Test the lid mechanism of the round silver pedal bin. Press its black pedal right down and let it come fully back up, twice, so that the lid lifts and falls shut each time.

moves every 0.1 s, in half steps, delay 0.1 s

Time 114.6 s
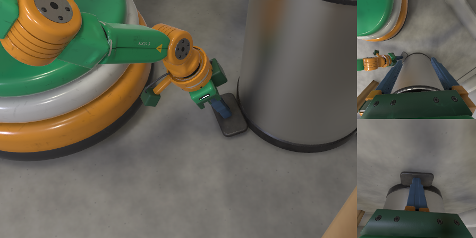C555 R523668370541590511474500597000e464583342 L520592410500600499557501582080e518543460

hold
R498506500
R498496500
R498482500
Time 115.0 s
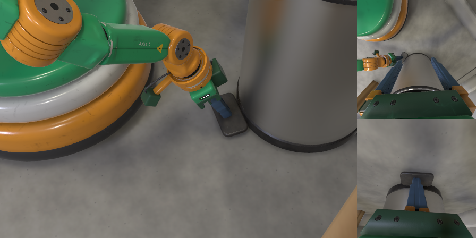C555 R523668370541590511474500597000e464583342 L521593410500600499557501582080e518543460

R500470500
R500470500
R498472500
R498476500
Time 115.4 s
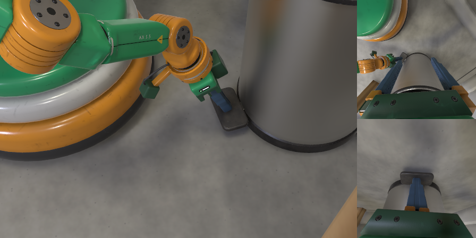C555 R523662370541590511474500597000e465581337 L521592410500600499557501582080e518543460

R500482500
R500490500
hold
hold
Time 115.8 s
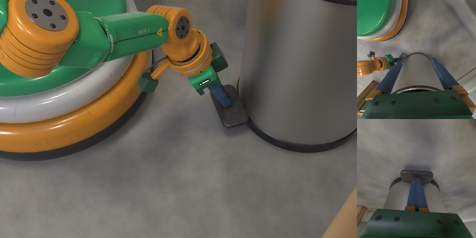C555 R523659370541590511474500597000e465579334 L521592410500600499557501582080e518543460

R500500500
R498496500500500500540
R486482497500500500540e503486478
R472464491500500500540
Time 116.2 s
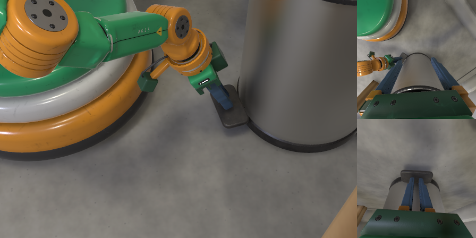C555 R522658370541590511474500597023e465579334 L521592410500600499557501582080e518543460

R457446486500500500540
R447434483500500500528
R443432483
R443436483498498502500
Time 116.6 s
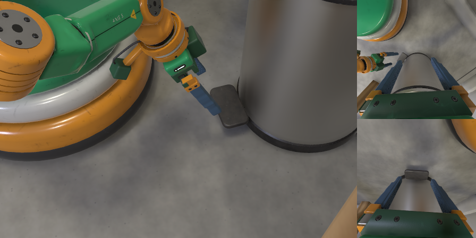C555 R513645367542590511474500597080e462573322 L521592410500600499557501582080e518543460

R453448486
R467464490
R482482495
R494494498
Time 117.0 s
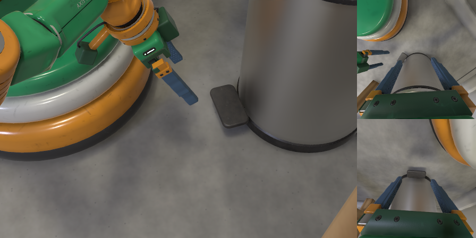C555 R504635364541590511474500597080e458568314 L521592410500600499557501582080e518544460

hold
hold
hold
hold
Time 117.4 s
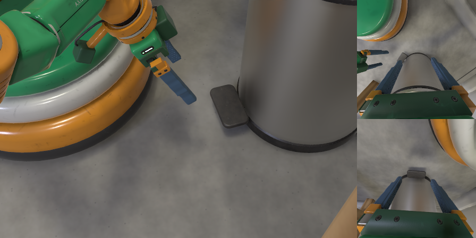C555 R504635364541591511474500597080e458567313 L521592410500600499557501582080e518544460

hold
hold
hold
hold
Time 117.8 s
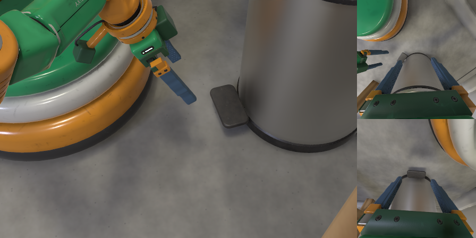C555 R504635364541591511474500597080e458567313 L521592410500600499557501582080e518544460

done
